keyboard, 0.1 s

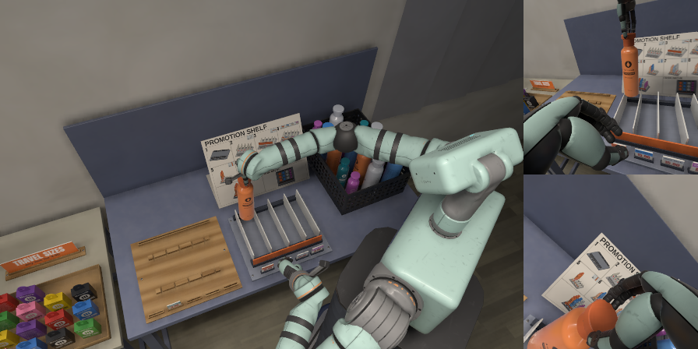R -69 1035 797, 1 100 0, -25 0 97, 38, tips 13 13 104, 20 63 105, 6 64 105. L 90 1123 520, 28 82 51, 88 -1 -47, 13, tips 13 -27 104, 20 -52 106, 6 -52 105. Base. Camera 1348, -1 79 62, 100 1 0

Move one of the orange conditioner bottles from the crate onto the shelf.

R> f1 x15 L> x1
